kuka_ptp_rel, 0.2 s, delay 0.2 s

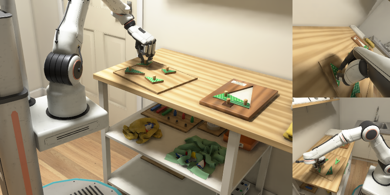R joints -35 30 91 -64 80 90, 629 229 45, 0 0 -100, 52 -86 0, 0, tips 22 50 176, 22 82 178, 9 62 100, -14 57 89, -30 56 81. Torso joints 430. Camera -398 -1090 639, 55 71 -44, 79 -61 1

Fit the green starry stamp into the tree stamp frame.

PTP_REL {A1 -0.02, A2 -1.13, A3 -0.88, A4 -0.21, A5 1.95, A6 -2.10}
GRIP(0.2)
SET_middle({middle_x 0.0, middle_y 0.1, middle_z -1.5})
SET_ring({ring_x 0.0, ring_y 0.6, ring_z -1.3})
SET_little({little_x -0.8, little_y 0.8, little_z -1.7})
